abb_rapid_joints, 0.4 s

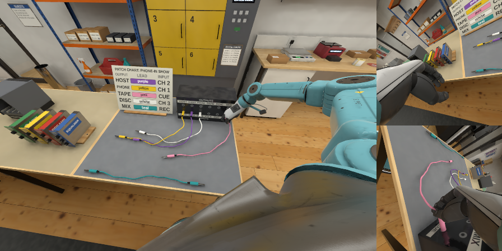R joints 80 73 -105 75 130 -47 -109, 447 -475 925, 27 -19 -94, 14 98 -16, 0, tips 17 48 123, 25 52 126, 4 55 127. L joints 21 55 10 123 55 -97 21, 426 400 1123, 0 0 -100, -100 0 0, 24, tips 15 -28 124, 24 -67 126, 7 -66 125. Torso joints 396. Base. Head -28 48. Camera 108 -35 1450, 59 -31 -75, -47 -88 0
T_ROB_R: MoveAbsJ [79.6,73.4,-105.1,75.4,129.5,-47.3,-109.1], vmax, fine, tool0;
T_ROB_R: g_MoveTo 0.0;
T_ROB_R: Set_thumb [16.6,47.6,122.7];
T_ROB_R: Set_index [24.7,52.0,125.7];
T_ROB_R: Set_middle [4.2,55.1,126.5];
T_ROB_L: MoveAbsJ [20.9,54.6,10.5,122.5,55.3,-97.5,20.6], vmax, fine, tool0;
T_ROB_L: g_MoveTo 23.8;
T_ROB_L: Set_thumb [15.2,-27.7,124.3];
T_ROB_L: Set_index [23.7,-66.7,125.7];
T_ROB_L: Set_middle [6.8,-66.2,125.2];
Set_torso [395.9];
Set_base [0.0,0.0,0.0];
Set_head [-28.0,48.4];

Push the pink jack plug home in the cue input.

T_ROB_R: MoveAbsJ [79.9,74.9,-105.0,78.0,128.0,-45.2,-107.4], vmax, fine, tool0;
T_ROB_R: Set_thumb [18.8,69.7,111.6];
T_ROB_R: Set_index [19.8,36.9,118.8];
T_ROB_R: Set_middle [5.1,37.7,117.4];
T_ROB_L: MoveAbsJ [20.9,54.6,10.3,122.5,55.3,-97.5,20.7], vmax, fine, tool0;
T_ROB_L: g_MoveTo 24.1;
T_ROB_L: Set_thumb [15.3,-27.4,124.4];
T_ROB_L: Set_index [23.8,-66.8,125.5];
T_ROB_L: Set_middle [6.9,-66.3,125.3];
Set_base [0.3,-0.1,0.0];
